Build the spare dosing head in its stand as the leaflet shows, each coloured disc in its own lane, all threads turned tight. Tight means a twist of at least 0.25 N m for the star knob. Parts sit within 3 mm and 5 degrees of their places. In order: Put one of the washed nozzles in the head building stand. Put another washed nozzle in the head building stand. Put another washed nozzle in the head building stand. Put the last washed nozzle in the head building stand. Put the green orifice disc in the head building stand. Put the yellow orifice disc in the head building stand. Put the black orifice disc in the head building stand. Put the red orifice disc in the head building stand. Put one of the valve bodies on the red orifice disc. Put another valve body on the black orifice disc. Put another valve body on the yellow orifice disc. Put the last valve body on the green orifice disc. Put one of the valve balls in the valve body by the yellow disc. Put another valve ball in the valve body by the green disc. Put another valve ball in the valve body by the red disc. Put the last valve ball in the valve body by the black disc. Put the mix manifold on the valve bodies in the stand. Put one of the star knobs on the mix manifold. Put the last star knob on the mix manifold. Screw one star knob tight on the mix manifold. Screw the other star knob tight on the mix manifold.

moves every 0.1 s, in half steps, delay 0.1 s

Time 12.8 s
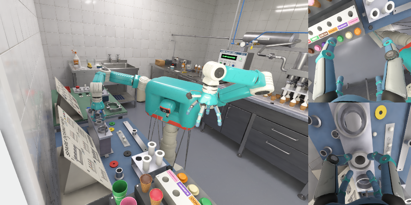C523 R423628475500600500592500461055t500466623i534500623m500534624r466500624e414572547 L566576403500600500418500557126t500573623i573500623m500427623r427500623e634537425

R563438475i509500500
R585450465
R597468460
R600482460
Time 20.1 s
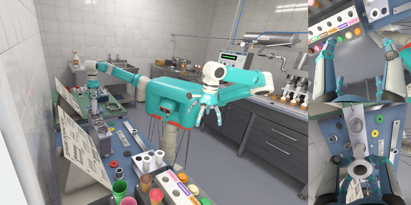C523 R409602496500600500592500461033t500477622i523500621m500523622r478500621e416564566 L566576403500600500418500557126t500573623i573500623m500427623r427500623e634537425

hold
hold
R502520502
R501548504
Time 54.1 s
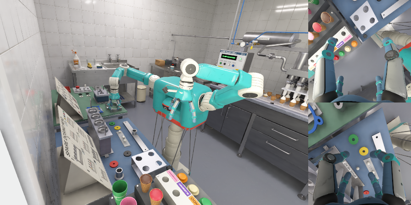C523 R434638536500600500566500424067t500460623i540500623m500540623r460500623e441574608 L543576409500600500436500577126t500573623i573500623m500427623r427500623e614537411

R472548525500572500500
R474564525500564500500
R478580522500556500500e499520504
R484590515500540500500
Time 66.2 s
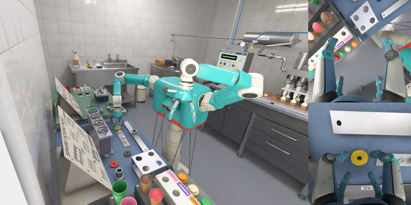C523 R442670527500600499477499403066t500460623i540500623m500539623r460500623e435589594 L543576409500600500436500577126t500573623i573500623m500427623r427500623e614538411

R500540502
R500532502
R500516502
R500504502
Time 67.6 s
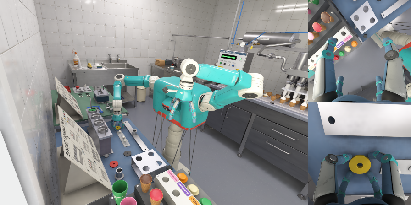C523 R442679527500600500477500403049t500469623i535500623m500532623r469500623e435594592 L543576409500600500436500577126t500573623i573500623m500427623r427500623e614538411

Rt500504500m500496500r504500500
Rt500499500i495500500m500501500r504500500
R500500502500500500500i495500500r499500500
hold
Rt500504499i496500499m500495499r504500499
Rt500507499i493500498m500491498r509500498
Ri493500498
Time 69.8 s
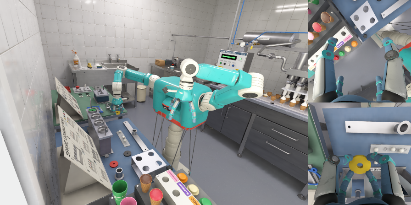C523 R442638527500600500477500403046t500471623i530500623m500530623r471500623e438573599 L543576409500600500436500577126t500573623i573500623m500427623r427500623e614537411

R500454500
R500476500
hold
hold
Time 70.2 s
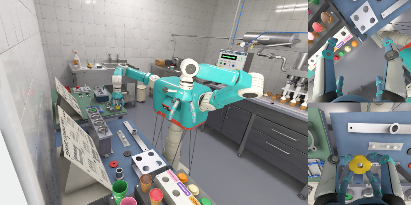C523 R442630527500600500477500403046t500471623i530500623m500530623r471500623e439571599 L543576409500600500436500577126t500573623i573500623m500427623r427500623e614537411

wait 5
B502500505
B507500519
R500500498 B512501538
L502500498 B516501551
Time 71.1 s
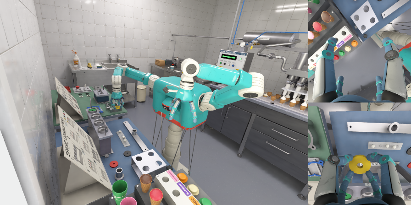C523 R441630522500600500480500402046t500471623i530500623m500530623r471500623e433571591 L545576408500600500434500575126t500573623i573500623m500427623r427500623e618537413

B518503554
R500498498 L502498500 B517504546
B512505528
R500496502 L500496502 B506507505
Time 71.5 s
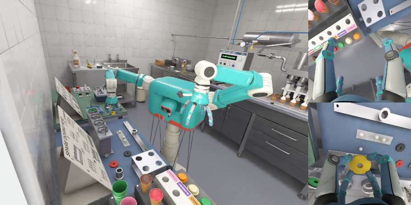C523 R438631499500600500495500400046t500471623i530500623m500530623r471500623e421571569 L559576402500600500423500564126t500573623i573500623m500427623r427500623e629538418

R501496508 L499496504
Rt500505498i494500499m501493498
Rm501493498
Rm501493498
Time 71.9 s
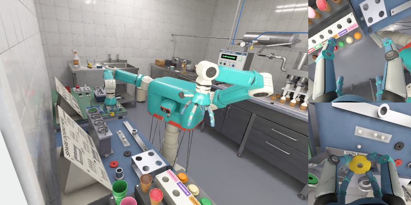C523 R438630498500600500496500400046t500471623i530500623m500530623r471500623e420571568 L559576401500600500423500564126t500573623i573500623m500427623r427500623e628538417

Rm501493499
Rm501493499
Rm501493499
Rm501493498
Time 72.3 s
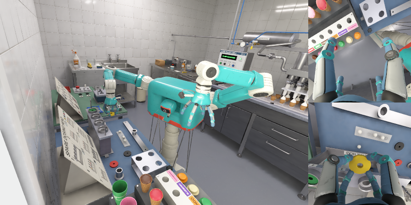C523 R438631498500600500496500400046t500471623i530500623m500530623r471500623e420571568 L559576401500600500423500564126t500573623i573500623m500427623r427500623e628538417

Rm501493498
R500496498m501492498 B500500500
R501484486500502500500m502493498
R503470469500504500500m502493498
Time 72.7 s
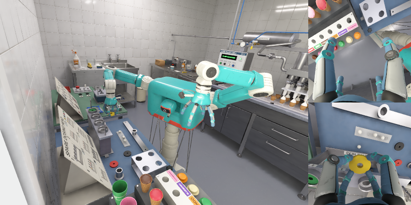C523 R438631498500600500496500400046t500471623i530500623m500530623r471500623e420571568 L559576402500600500423500564126t500573623i573500623m500427623r427500623e629538418

R498464441500508500500m502493498
R494462420500510500500m502493498
R496462411500512500500m502493498
R498464407498512500500m502493498
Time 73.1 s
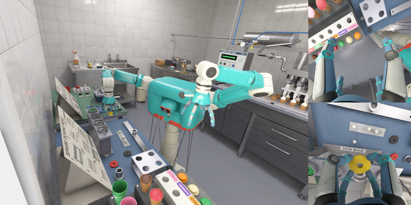C523 R437624486500600500491500400046t500471623i530500623m500530623r471500623e420570556 L559576401500600500423500564126t500573623i573500623m500427623r427500623e629538417

R497468405498512500500m502493498
R496472409500512500500m502493498
R498480421500510500500m502493498
R499488437498508502500m502492498e526494441
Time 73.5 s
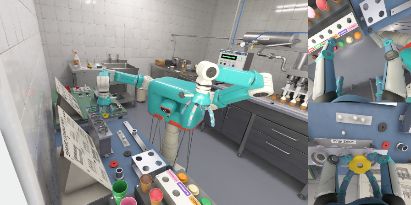C523 R436617463501600501480501402046t500471623i530500623m500530623r471500623e426570532 L559576401500600500423500564126t500573623i573500623m500427623r427500623e628537417

R498504464m502492498e516498465
R500518486498502500500m502492498r507501498
R499518496i493501498m502492498
R500508500i493501498m502492497
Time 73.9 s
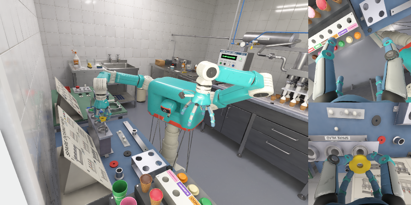C523 R435619456500600500477500403046t500471623i530500623m500530623r471500623e428570528 L559576401500600500423500564126t500573623i573500623m500427623r427500623e628538417

R502502502i493501498m502492497
Rm502492497
R500498502m502493498
Rm502493498
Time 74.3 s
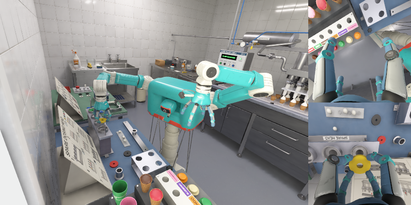C523 R435620456500600500477500403046t500470623i530500623m500530623r471500623e428571528 L559576401500600500423500564126t500573623i573500623m500427623r427500623e628538417

Rm502493498
Rm502493498
Rm502493498
Rm502493498
Rm502493498
Rm502493498
Rm502493498
Rm502493498
R502496502m502493498
Rm502493498
R500504502m502493498
R500520502m502493498
R502534502m502493498
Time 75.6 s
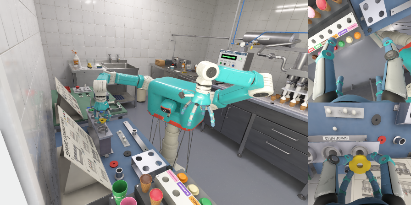C523 R435623456500600500477500403046t500470623i530500623m500530623r471500623e427572528 L559576401500600500423500564126t500573623i573500623m500427623r427500623e628538417

R502544502m502493498
R502542502m502493498
R502532502m502493498
R500518502m502493498
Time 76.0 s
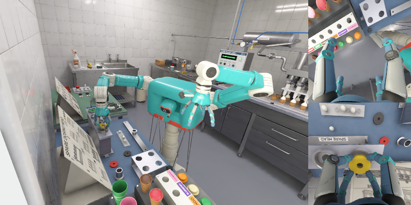C523 R435631456500600500477500403046t500470623i530500623m500530623r471500623e427576528 L559576401500600500423500564126t500573623i573500623m500427623r427500623e628538417

Rm502493498
Rm502493498
Rm502493498
Rm502493498
Rt500503499i497500499m501496499r503500499
Rt500501500i499500500m500499500r501500500
R500494502t500498500i502500500m500502500r499500500
Rt500497500i503500500m500503500r497500500
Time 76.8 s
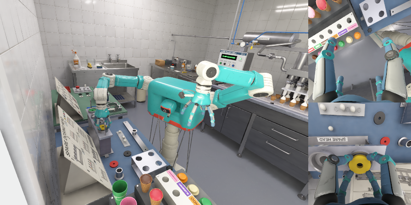C523 R435632456500600500477500403048t500470623i531500623m500531623r470500623e427577528 L559576401500600500423500564126t500573623i573500623m500427623r427500623e628538417

R502484502t500496500i504500500m500504500r496500500
R502464502t500492500i508500500m500508500r491500500
R504436501
R511412502e511452494
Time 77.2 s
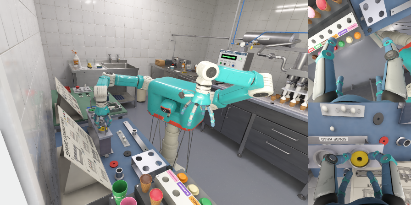C523 R435625456500600500477500403061t500463623i537500623m500537623r463500623e427574528 L559576401500600500423500564126t500573623i573500623m500427623r427500623e628538417

R526408499t500497500
R548424497
R570456496
R586498495
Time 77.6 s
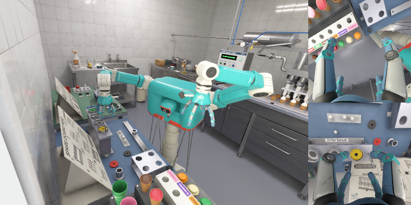C523 R445610455500600499477499403066t500460623i540500623m500540623r460500623e430565525 L559576401500600500423500564126t500573623i573500623m500427623r427500623e628538417

R593532496
R590554494
R578568494
R568580496e513532469
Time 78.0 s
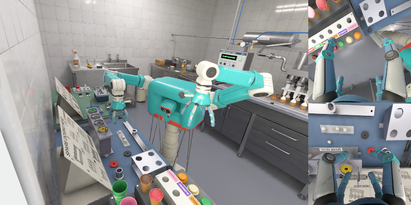C523 R464621453500600500477500403066t500460623i540500623m500540623r460500623e433570519 L559576401500600500423500564126t500573623i573500623m500427623r427500623e628538417

R556588496
R544596498
R530600499500500500500
R518604499
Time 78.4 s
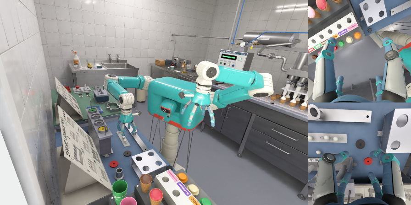C523 R474642452500600500477500403066t500460623i540500623m500540623r460500623e435580513 L559576401500600500423500564126t500573623i573500623m500427623r427500623e628538417

R510602500
R504598501e507552493
R500584500e507544495
R500562500e507536495
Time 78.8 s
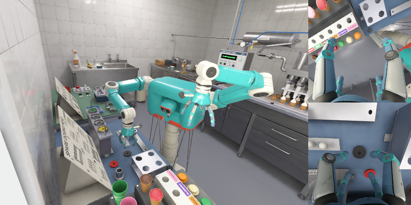C523 R475661452500600500477500403066t500460623i540500623m500540623r460500623e436589511 L559576401500600500423500564126t500573623i573500623m500427623r427500623e628537417

R500540502
R500516500
R500504502
R500502502
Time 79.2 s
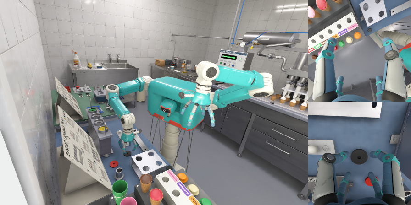C523 R475669452500600500478500403066t500460623i540500623m500540623r460500623e438595511 L559576401500600500423500564126t500573623i573500623m500427623r427500623e629537417

hold
hold
hold
R501518504
R501538504
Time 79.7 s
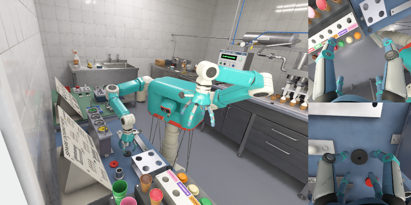C523 R475670452500600500478500403066t500460623i540500623m500540623r460500623e438595511 L559576401500600500423500564126t500573623i573500623m500427623r427500623e629537417

R500544502
R500534500
R500518502
R500504502
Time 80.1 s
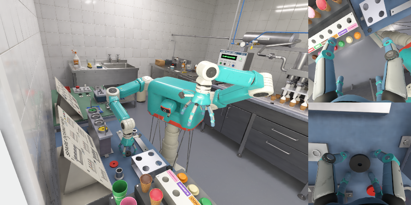C523 R475679453500600500478500403066t500460623i540500623m500540623r460500623e439601511 L559576401500600500423500564126t500573623i573500623m500427623r427500623e629537417

hold
hold
Rt500505500i495500500m500495500r505500500
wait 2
Rt500505500i495500500m500495500r505500500
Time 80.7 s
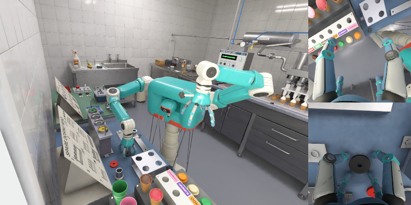C523 R475679453500600500478500403059t500464623i537500623m500536623r463500623e439601511 L559576402500600500423500564126t500573623i573500623m500427623r427500623e629537417

Ri495500500m500496500r505500500
Rt500505500m500496500
Rt500505500i495500500m500496500r505500500
Ri495500500m500496500
Rt500499500m500501500r504500500
Rt500499500i501500500m500501500r504500500
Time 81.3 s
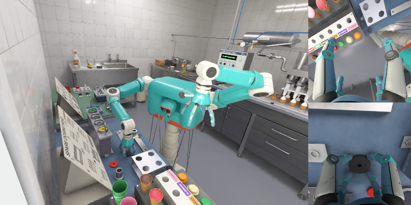C523 R475679453500600500478500403051t500468623i532500623m500532623r468500623e439601511 L559576402500600500423500564126t500573623i573500623m500427623r427500623e629537417

Ri501500500r501500500
Rt500504499i495500499m500494499r505500499
Rt500507499i491500498m500491498r507500498
Rm500491498
Rr507500498
hold
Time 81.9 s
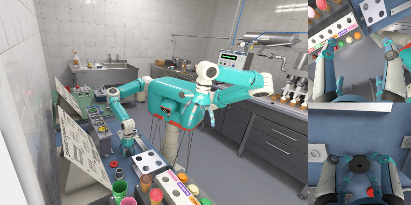C523 R475679453500600500478500403048t500470623i531500623m500531623r469500623e439601511 L559576402500600500423500564126t500573623i573500623m500427623r427500623e629537417

hold
R500478502
R500450502
R500416500e488446502
R500398502t500505498
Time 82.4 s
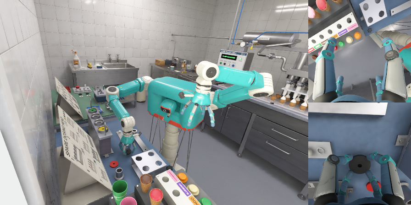C523 R475672453500600500478500403048t500470623i531500623m500531623r469500623e438598511 L559576401500600500423500564126t500573623i573500623m500427623r427500623e629537417

R495390505
R488388510
R474392515
R461398519
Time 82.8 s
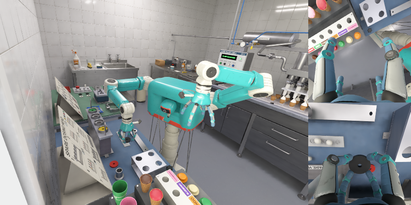C523 R473649454500600499477499403048t500470623i531500623m500531623r469500622e435585514 L559576401500600500423500564126t500573623i573500623m500427623r427500623e628538417

R446408526
R434416530e475454551
R425426534e474458559
R419436537
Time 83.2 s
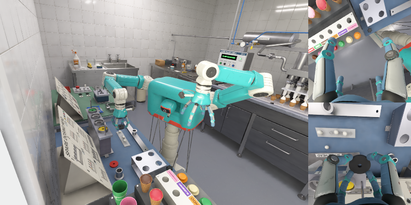C523 R458628460500600500477500403048t500470623i531500623m500531623r469500622e428572527 L559576401500600500423500564126t500573623i573500623m500427623r427500623e628537417

R414446540
R410448540
R408454543
R410462540
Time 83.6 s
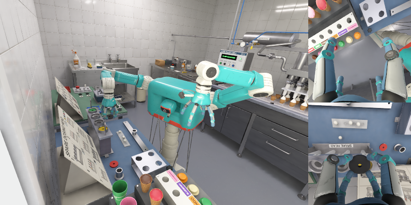C523 R438617469500600500477500403048t500470623i531500623m500531623r469500622e424568540 L559576401500600500423500564126t500573623i573500623m500427623r427500623e628538417

R417476537
R430492531e492498536
R457514520e494504525
R483528509e495512509
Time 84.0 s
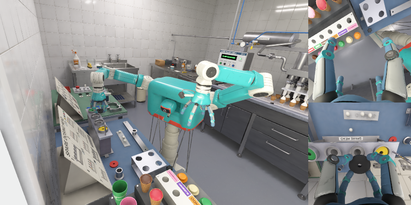C523 R424615475500600500477500403048t500470623i531500623m500531623r469500622e422568547 L559576401500600500423500564126t500573623i573500623m500427623r427500623e628537417

R496524503e497512505
R500510500e498506502
R500502502
R502500502
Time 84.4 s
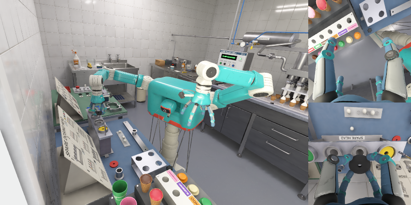C523 R423620476500600500477500403048t500470623i531500623m500531623r469500622e421570548 L559576401500600500423500564126t500573623i573500623m500427623r427500623e628537417

hold
hold
hold
R502514500
R502532500
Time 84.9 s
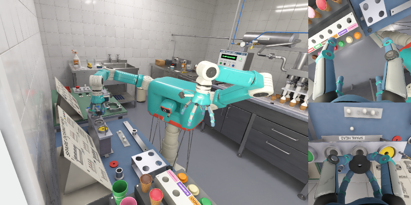C523 R423620476500600500477500403048t500470623i531500623m500531623r469500622e421570548 L559576401500600500423500564126t500573623i573500623m500427623r427500623e628537417

R500544502
R500548502
R502540502
R502528502
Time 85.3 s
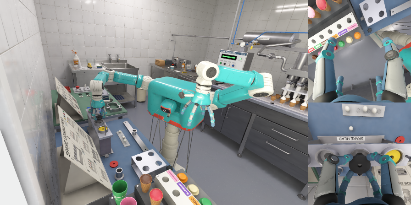C523 R423629476500600500477500403048t500470623i531500623m500531623r469500622e420574548 L559576401500600500423500564126t500573623i573500623m500427623r427500623e628537417

R502512502
hold
hold
Rt500504499i494500499m499494499r505500499
Rt500501500i498500500m500498500r502500500
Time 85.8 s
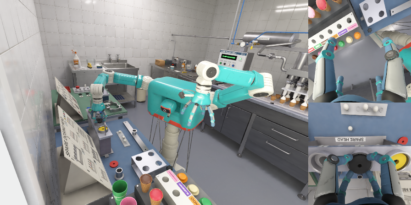C523 R423633476500600500477500403048t500470623i531500623m500531623r469500623e420576548 L559576401500600500423500564126t500573623i573500623m500427623r427500623e628537417

Rt500499500i501500500m500501500r499500500
Rt500498500i502500500m500502500r498500500
Rt500497500i503500500m500503500r497500500
Rt500496500i504500500m500504500r496500500
R500498500t500493500i507500500m500507500r493500500
hold
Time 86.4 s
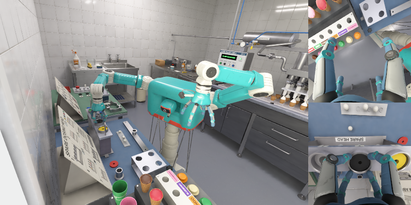C523 R423633476500600500477500403056t500465623i535500623m500535623r466500623e420576548 L559576401500600500423500564126t500573623i573500623m500427623r427500623e628537417

Rr495500500
Rt500498500
Re502492498
Re504476499
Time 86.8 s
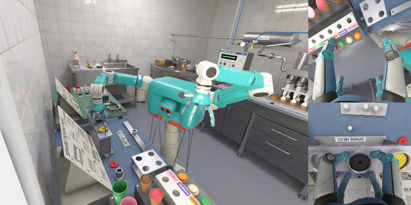C523 R423633476500600500477500403065t500461623i540500623m500539623r461500623e420576548 L559576401500600500423500564126t500573623i573500623m500427623r427500623e628537417

Re508462497
Re510454498
Re511456496
Re513456494
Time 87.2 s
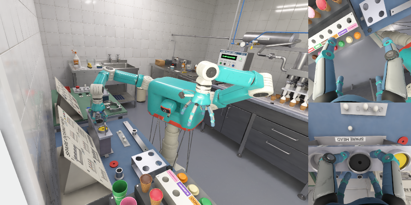C523 R423633476500600500477500403066t500460623i540500623m500540623r460500623e422569548 L559576401500600500423500564126t500573623i573500623m500427623r427500623e628537417

Re515458491
Re516458489
Re518460489
Re520460486
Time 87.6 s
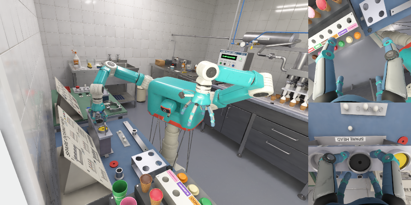C523 R423633476500600500477500403066t500460623i540500623m500540623r460500623e426557545 L559576401500600500423500564126t500573623i573500623m500427623r427500623e628538417

Re522460484
R502496500e520466486
Re511482492
hold
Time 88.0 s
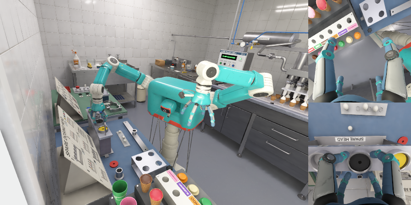C523 R423633476500600500477500403066t500460623i540500623m500540623r460500623e430550542 L559576401500600500423500564126t500573623i573500623m500427623r427500623e628538417

R500498502
hold
hold
R502474502
R504448499
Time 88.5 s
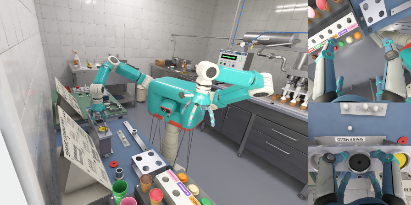C523 R423633476500600500477500403066t500460623i540500623m500540623r460500623e430550543 L559576401500600500423500564126t500573623i573500623m500427623r427500623e629537417

R512424488
R524412473e522468488
R538418453e531468466
R550432436e535476447
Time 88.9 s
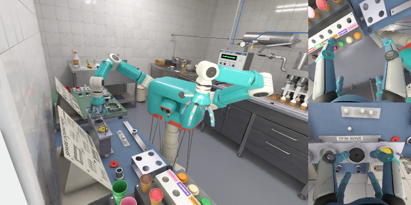C523 R426617472500600500477500403066t500460623i540500623m500540623r460500623e434544540 L559576402500600500423500564126t500573623i573500623m500427623r427500623e628537417

R558452427e539488432
R563466420e542496426
R564480415e545504421
R566492415e548512418
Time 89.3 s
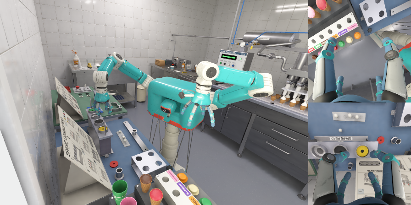C523 R438607455500600500477500403066t500460623i540500623m500540623r460500623e443542524 L559576401500600500423500564126t500573623i573500623m500427623r427500623e628537417

R564508417e549526420
R561522420e549536424
R554544429e546544429
R546566441e538550438
